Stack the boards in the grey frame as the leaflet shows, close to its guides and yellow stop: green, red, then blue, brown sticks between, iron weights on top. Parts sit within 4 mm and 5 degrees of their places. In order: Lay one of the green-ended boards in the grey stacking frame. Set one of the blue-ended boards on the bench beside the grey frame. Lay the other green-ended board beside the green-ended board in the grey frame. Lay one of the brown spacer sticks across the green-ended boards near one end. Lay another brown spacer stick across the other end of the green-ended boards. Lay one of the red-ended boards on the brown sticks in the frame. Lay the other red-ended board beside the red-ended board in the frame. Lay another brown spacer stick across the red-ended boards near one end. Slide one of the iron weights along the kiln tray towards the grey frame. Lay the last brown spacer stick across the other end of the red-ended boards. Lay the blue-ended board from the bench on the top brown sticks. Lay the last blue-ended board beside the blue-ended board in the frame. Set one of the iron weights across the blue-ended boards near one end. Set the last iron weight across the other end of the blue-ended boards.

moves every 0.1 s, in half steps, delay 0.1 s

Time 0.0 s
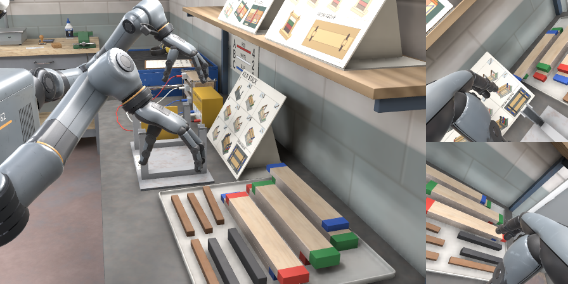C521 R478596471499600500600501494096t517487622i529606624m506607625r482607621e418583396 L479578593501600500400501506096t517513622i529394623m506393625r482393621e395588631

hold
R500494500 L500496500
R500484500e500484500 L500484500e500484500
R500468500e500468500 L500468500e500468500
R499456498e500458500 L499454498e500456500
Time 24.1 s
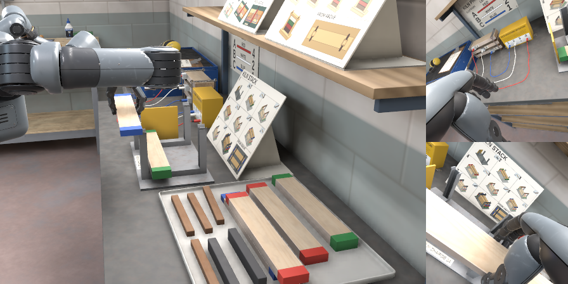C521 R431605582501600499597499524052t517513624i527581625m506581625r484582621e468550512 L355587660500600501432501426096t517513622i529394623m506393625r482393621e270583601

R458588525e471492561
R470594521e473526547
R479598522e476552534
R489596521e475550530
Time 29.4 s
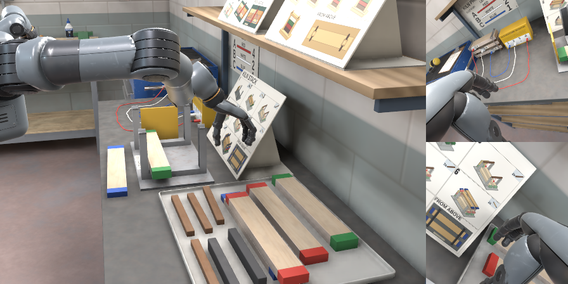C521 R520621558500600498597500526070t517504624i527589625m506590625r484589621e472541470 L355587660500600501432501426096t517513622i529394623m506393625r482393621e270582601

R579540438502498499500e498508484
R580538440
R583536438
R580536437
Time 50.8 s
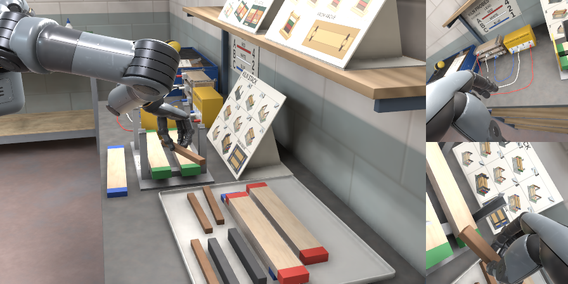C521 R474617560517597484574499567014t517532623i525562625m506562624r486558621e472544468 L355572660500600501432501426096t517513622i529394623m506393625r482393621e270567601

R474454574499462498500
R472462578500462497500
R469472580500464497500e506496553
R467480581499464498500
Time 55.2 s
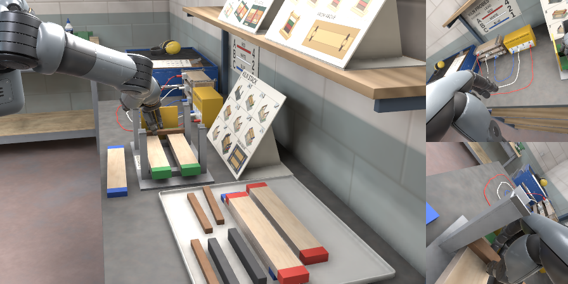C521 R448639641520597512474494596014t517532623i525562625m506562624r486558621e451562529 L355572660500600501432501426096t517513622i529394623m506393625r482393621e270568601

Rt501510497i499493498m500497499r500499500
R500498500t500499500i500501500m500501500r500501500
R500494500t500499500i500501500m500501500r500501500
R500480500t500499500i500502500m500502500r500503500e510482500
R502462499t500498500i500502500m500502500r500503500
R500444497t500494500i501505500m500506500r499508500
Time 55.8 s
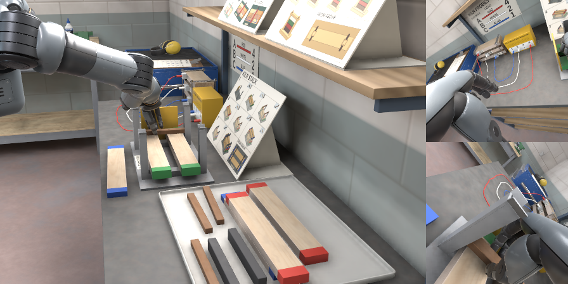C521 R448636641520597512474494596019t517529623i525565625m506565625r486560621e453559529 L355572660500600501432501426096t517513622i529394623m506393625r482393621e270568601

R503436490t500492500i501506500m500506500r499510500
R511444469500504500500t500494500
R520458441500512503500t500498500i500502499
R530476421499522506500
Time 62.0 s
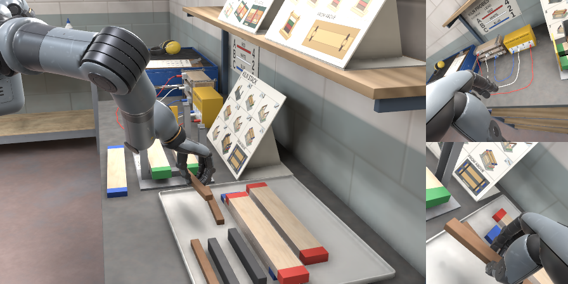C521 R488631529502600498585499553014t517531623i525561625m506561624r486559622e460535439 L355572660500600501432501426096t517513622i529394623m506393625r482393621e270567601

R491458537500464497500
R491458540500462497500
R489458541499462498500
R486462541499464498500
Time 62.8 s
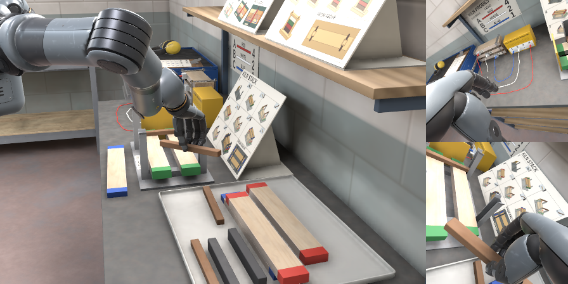C521 R483615546506600499545498589014t517531623i525561625m506561624r486559622e461529442 L355572660500600501432501426096t517513622i529394623m506393625r482393621e270567601

R477470546500462497500
R479472547500462497500
R479476547499462498500
R478480550499462498500
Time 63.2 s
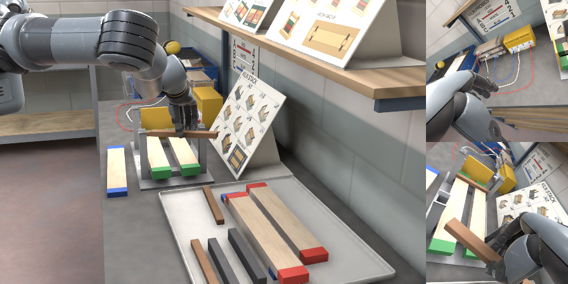C521 R478608557507600500513499599014t517531623i525561625m506561624r486559622e465530449 L355572660500600501432501426096t517513622i529394623m506393625r482393621e270567601

R479484552499464498500
R478488553499464498500
R479492554499462498500t504538482m500490496r501492496
R480496559500464497500e521512560 Le500502500
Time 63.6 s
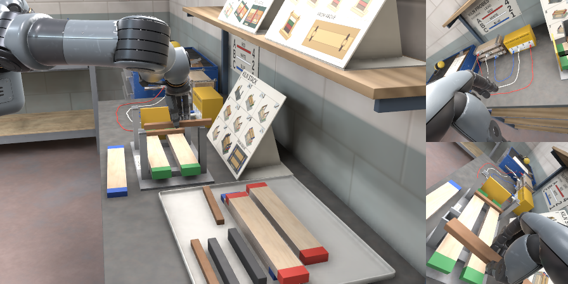C521 R474606568508600502488499599014t517531623i525561625m506561624r486559622e469533456 L355572660500600501432501426096t517513622i529394623m506393625r482393621e270567601

R480500556500474497500
R483502549499484498500
R490502526
R498500507
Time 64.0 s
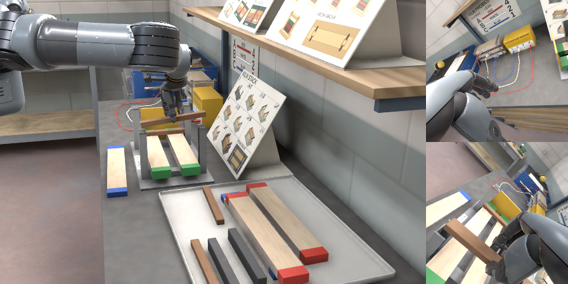C521 R470606580509600502471500596014t517531623i525561625m506560624r486559621e473536468 L355572661500600501432501426096t517513622i529394623m506393625r482393621e270568601

hold
hold
hold
hold
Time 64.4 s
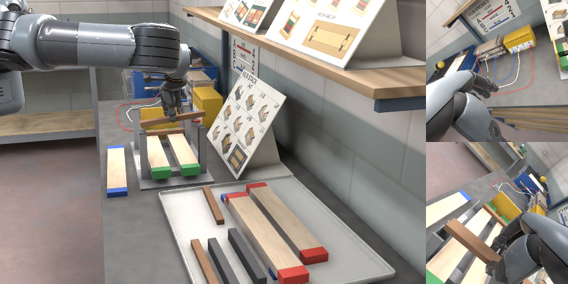C521 R470606579509600503471500596014t517531623i525561625m506560624r486559621e473537469 L355572660500600501432501426096t517513622i529394623m506393625r482393621e270568601

R500504500501498502500
R500510500501496504500
R501516502501496504500
R501518502501496504500
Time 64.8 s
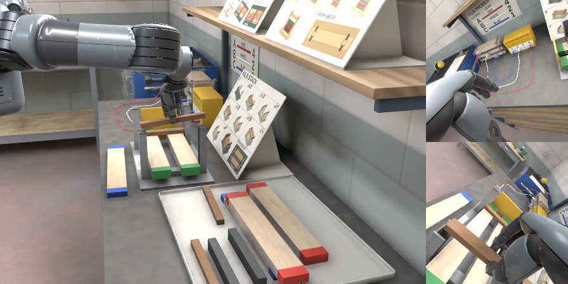C521 R470608580507600503469499595014t517531623i525561625m506560624r486559621e473538470 L355572660500600501432501426096t517513622i529394623m506393625r482393621e270568601

R498522501
R498526501
R494528499
R493526498
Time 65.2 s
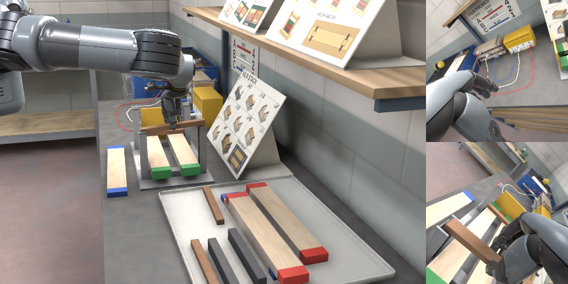C521 R469614580505600503468499595014t517531623i525561625m506560624r486559621e473540471 L355572660500600501432501426096t517513622i529394623m506393625r482393621e270568601

R496522498500500503500
R500522500498500504500
R503530500498500507500
R504540502499500508500
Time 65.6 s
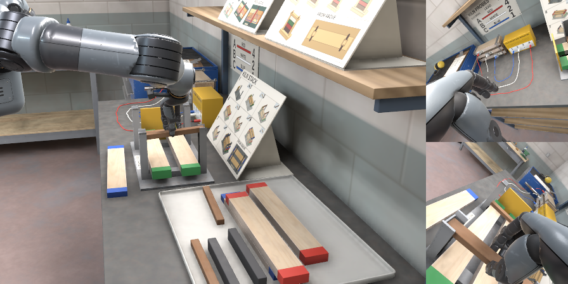C521 R469618580503600502468499595014t517531623i525561625m506560624r486559621e473542472 L355572660500600501432501426096t517513622i529394623m506393625r482393621e270568601

R504552502498500507500
R503564500499500506500
R502566499
R500558500500500500500e497524515
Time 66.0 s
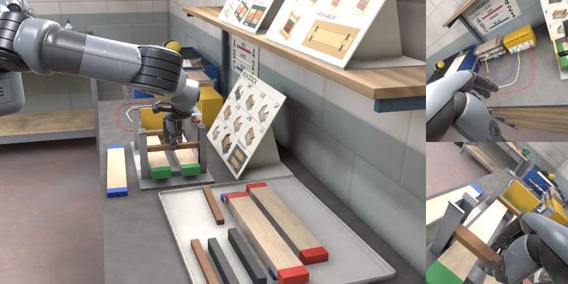C521 R469633580497600502468498595014t517531623i525561625m506560624r486559621e472550475 L355572660500600501432501426096t517513622i529394623m506393625r482393621e270568601

R500542500
R500526500
R499514498
hold
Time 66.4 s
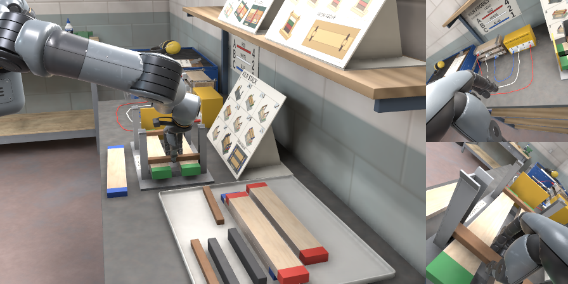C521 R469640580497600501468498595014t517531623i525561625m506560624r486559621e472553477 L355572660500600501432501426096t517513622i529394623m506393625r482393621e270568601

R502500499
hold
Rt502529488i499482492m500493497r500495498
Rt500511497i500494498m500498499r500498499
R500498500t500499500i500501500m500501500r500501500
Rt500499500i500501500m500501500r500501500
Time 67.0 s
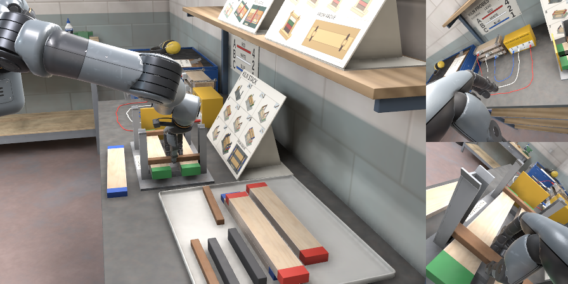C521 R469639580498600501468498595015t517530623i525562625m506561625r486559621e472553477 L355572660500600501432501426096t517513622i529394623m506393625r482393621e270568601

R500496500t500499500i500502500m500502500r500502500
Rt500499500i500502500m500502500r500502500
R500494500t500496500i501506500m500506500r499507500
R500480500t500490500i501510500m500510500r499510500
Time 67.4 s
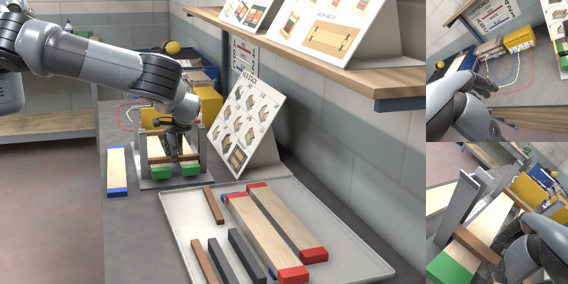C521 R469639580498600501468498595021t517527624i525565625m506564625r486563621e472553477 L355572660500600501432501426096t517513622i529394623m506393625r482393621e270568601

R503464495t500486500i501514500m500515500r499515500
R512454476500504500500t500484500i502516500m500517500r498518500
R524454453500508500500t500486500i501514500m500515500r499516500
R535466437498520501500
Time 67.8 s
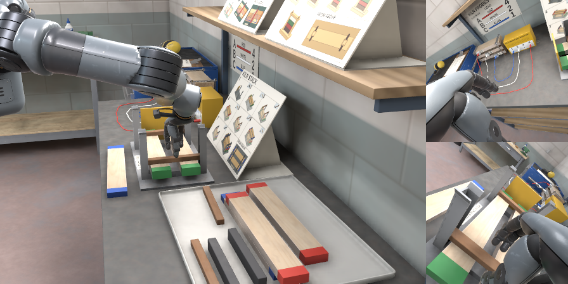C521 R471631576498600502470498595051t517513624i527581625m506580625r485579621e472549473 L355572661500600501432501426096t517513622i529394623m506393625r482393621e270568601

R541482432498532501500
R544494436500536500500
R546500442500536500500r500501500
R548506445498536501500
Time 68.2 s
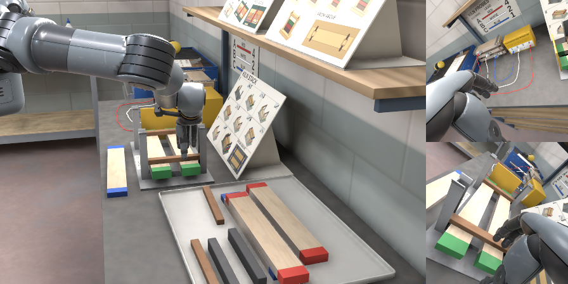C521 R481627562498600502494498600064t517506624i527587625m506587625r484586621e470541460 L355572660500600501432501427096t517513622i529394623m506393625r482393621e270568601

R549510446497536500500
R552510449499536498500
R553510451500538500500
R556514451500538500500
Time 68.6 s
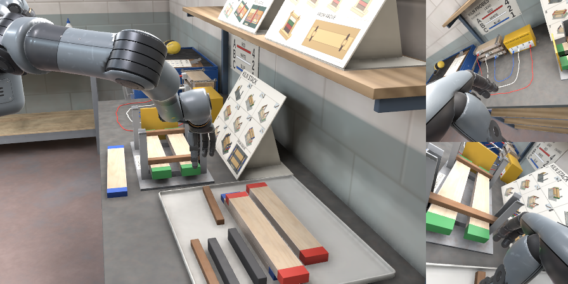C521 R493629549499600501525499597065t517506624i527587625m506587625r484587621e466539449 L355572660500600501432501426096t517513622i529394623m506393625r482393621e270568601

R556514454499536498500
R557514456499536498500
R557514456500536500500e493502488
R558512454500538500500
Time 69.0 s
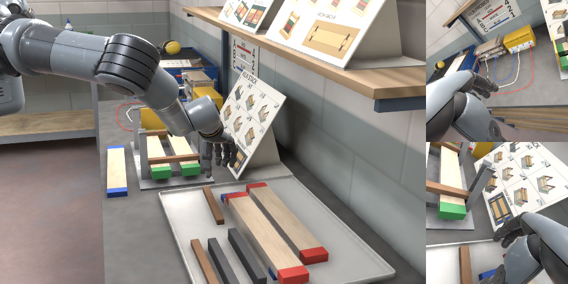C521 R504632540499600501548500587065t517506624i527587625m506587625r484587621e464540446 L355572660500600501432501426096t517513622i529394623m506393625r482393621e270568601

R557510456499538498500
R558514454497538500500
R558512457500536500500
R561512458500536500500
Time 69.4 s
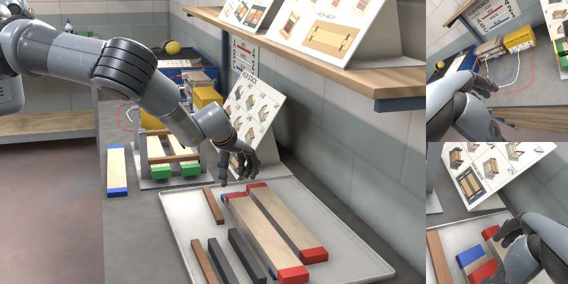C521 R517634529499600500572500570065t517506624i527587625m506587625r484587621e463541444 L355572660500600501432501426096t517513622i529394623m506393625r482393621e270568601

R559512459499536498500
R559512459499538498500
R559512459497536500500
R564512455497536500500
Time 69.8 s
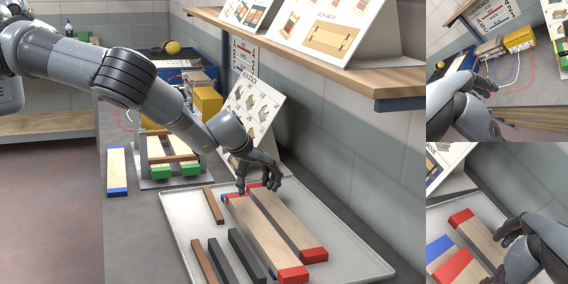C521 R531637520499600500588501547065t517506624i527587625m506587625r484587621e462545444 L355572660500600501432501426096t517513622i529394623m506393625r482393621e270568601

R565510457499532498500
R559510462499522498500
R543508471499510498500
R524504482
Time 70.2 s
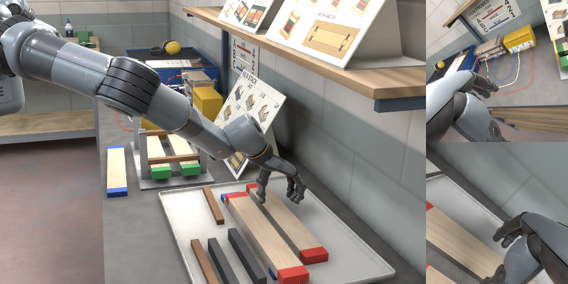C521 R545640510499600499596501528065t517506624i527587625m506587625r484587621e463551447 L355572660500600501432501426096t517513622i529394623m506393625r482393621e270568601

hold
R500498500
hold
hold
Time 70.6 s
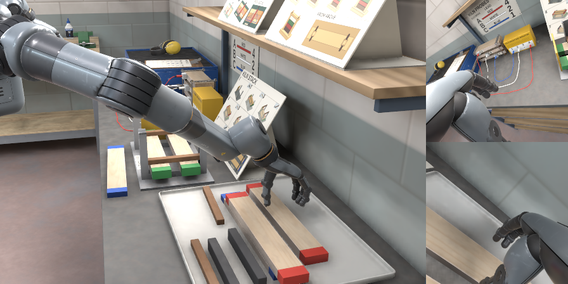C521 R546640509500600499596500528065t517506624i527587625m506587625r484587621e463551448 L355572660500600501432501426096t517513622i529394623m506393625r482393621e270568601

R500508500
R500518500502502499500
R499530498
R498536501e501520512
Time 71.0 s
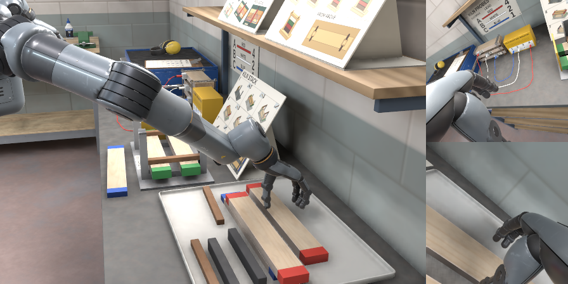C521 R546643510501600499596500527065t517506624i527587625m506587625r484587621e463554448 L355572660500600501432501426096t517513622i529394623m506393625r482393621e270568601

R498534501
R501528502
R500524500
R499516498
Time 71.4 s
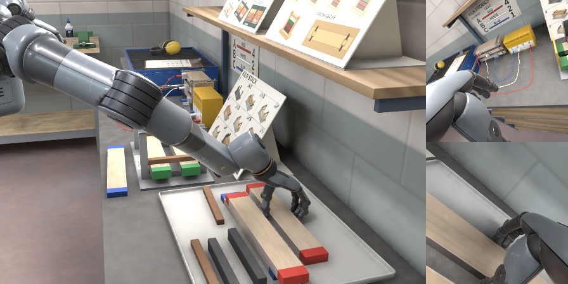C521 R546650510500600499596500527065t517506624i527587625m506587625r484587621e463557450 L355572660500600501432501426096t517513622i529394623m506393625r482393621e270568601

R499508498
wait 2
Rt500503500m500497500r500498500
R500502500t500505500i500497500m500495500r500495500
Rm500495500
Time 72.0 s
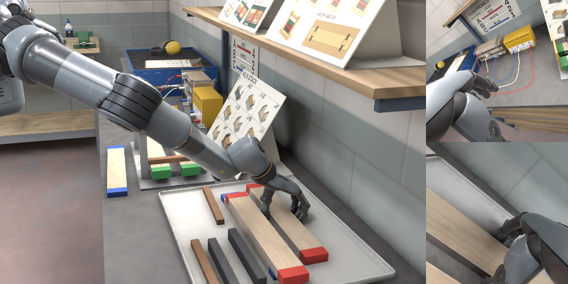C521 R546651510501600499596500527064t517506624i527587625m506587625r484587621e463559451 L355572660500600501432501426096t517513622i529394623m506393625r482393621e270568601

Rt500504500m500495500r500495500
Rt500504500i500497500m500499500r500495500
Rt500499500i500497500r500500499
Ri500497500m500501500r500501500
R500496500i500496500
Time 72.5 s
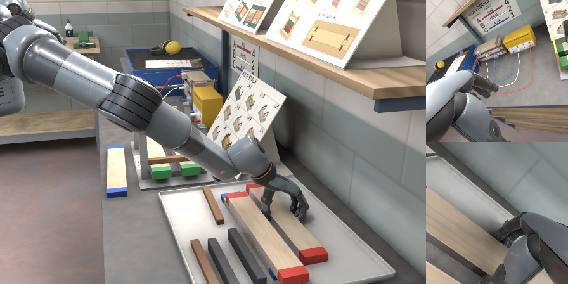C521 R546652510501600499596500527057t517509624i527583625m506582625r484582621e463559451 L355572660500600501432501426096t517513622i529394623m506393625r482393621e270568601

R500480500t500501500i500501500m500499500
R498458501t500517499i499493499m500495499r500498500
R496430501t502533494i499485497m500490498r500496499
R489410506t503543488i498476495m500486497r500494499
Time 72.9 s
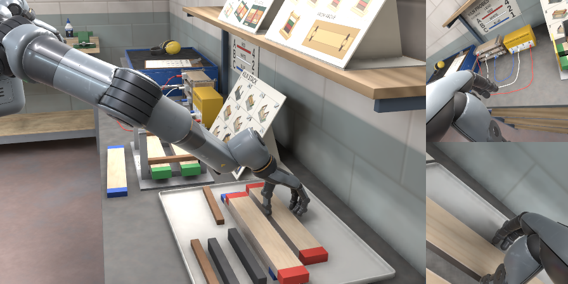C521 R545645510501600499596500527047t517516624i526579625m506580624r484582621e463556449 L355572660500600501432501426096t517513622i529394623m506393625r482393621e270568601

R478400514t504535487i498477494m500485497r500494499
R469408519t498487504i500503502m500500502r500497500
R480444513t497481509i500505504m500499503r500496501
R494484505t497483508i500504503m500499502r500496501
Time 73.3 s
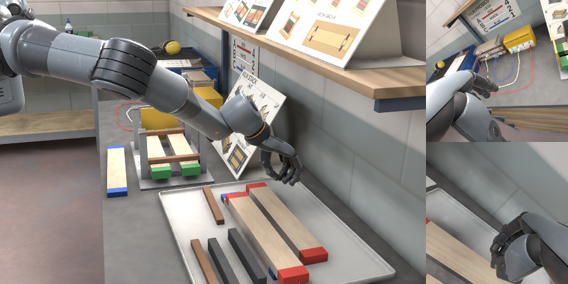C521 R541625513501600499596499527008t518542619i525563623m506569623r485576620e463541444 L355572660500600501432501426096t517513622i529394623m506393625r482393621e270568601

Rt499497503i500498501r500496500
Rt500503501i500495500m500495500r500495500
Rt500504500i500495500m500495500r500495500
Rt500505500i499495500r500495500
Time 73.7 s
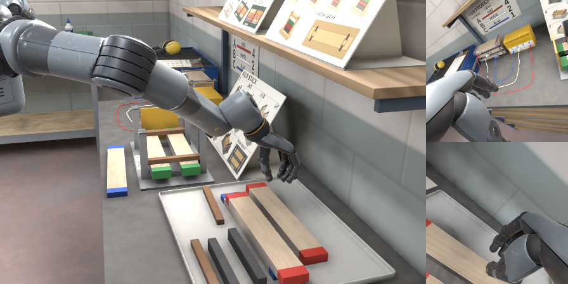C521 R541625513501600499596500527015t517532624i525563625m506565625r485571621e463540443 L355572660500600501432501426096t517513622i529394623m506393625r482393621e270568601

Rt500505500i500495500m500495500r500495500
Rt500505500i500495500m500495500r500495500
Rt500505500i499494500m500495500r500495500
Rt500505500i499494500m500495500r500495500
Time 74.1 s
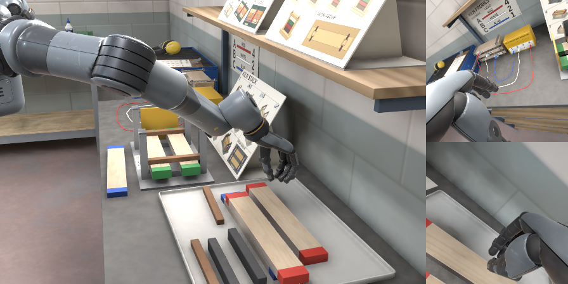C521 R541625513501600499596500527002t517539624i524556625m506558625r486564621e463540443 L355572660500600501432501426096t517513622i529394623m506393625r482393621e270568601

R502502499t500494500i500505500m500502500
R503508498t500487500i501513500m500509500r500504500
R505516496t500482500i502518500m500514500r499510500
R503520495t500481500i502519500m500515500r499514500
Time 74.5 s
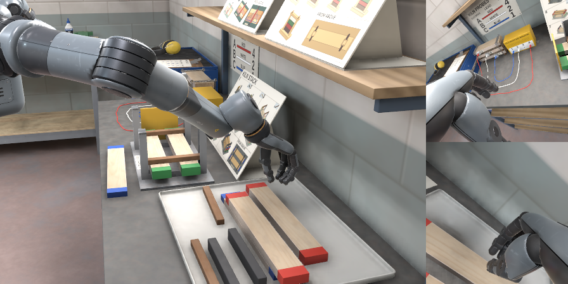C521 R541627513501600499596500527019t517530624i525565625m506565625r486565621e463541444 L355572660500600501432501426096t517513622i529394623m506393625r482393621e270568601

R505520496t500481499i502518499m500517500r499516500
R506520495t500483499i502516499m500517500r499514500
R506520495i501510500r499512500
R505518494m500507500
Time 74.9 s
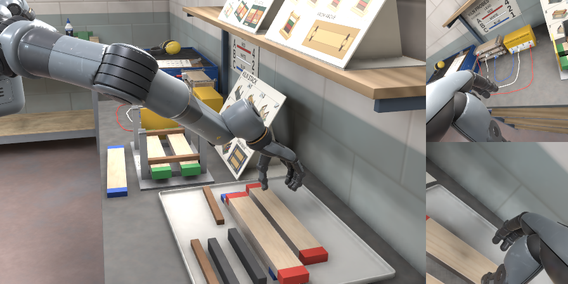C521 R542630512501600499596500527055t517511623i527583624m506582625r484581621e463544444 L355572660500600501432501426096t517513622i529394623m506393625r482393621e270568601

R503518495
R506518495
R506520495
R505520496
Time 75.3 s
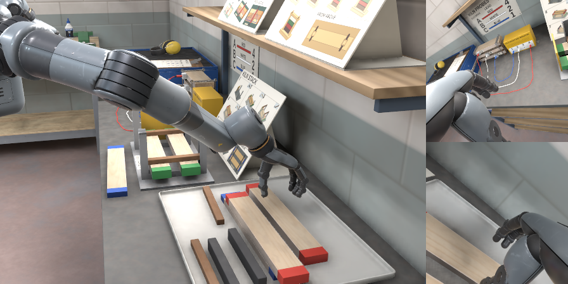C521 R544635511500600499596500527063t516507623i527586625m506587625r484586621e463547446 L355572660500600501432501426096t517513622i529394623m506393625r482393621e270568601

R506518495
R506518495500498500500
R505516496
R503508498
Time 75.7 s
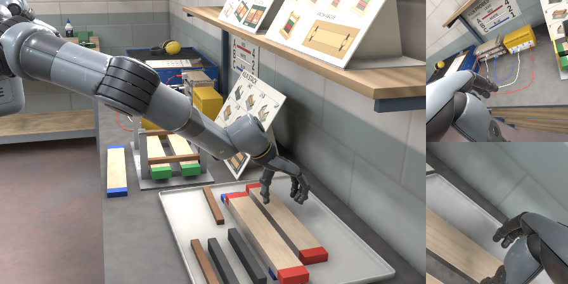C521 R545639510500600499596500528063t516507623i527586625m506587625r484586621e463550447 L355572660500600501432501426096t517513622i529394623m506393625r482393621e270568601

hold
hold
R498508501
R500518500
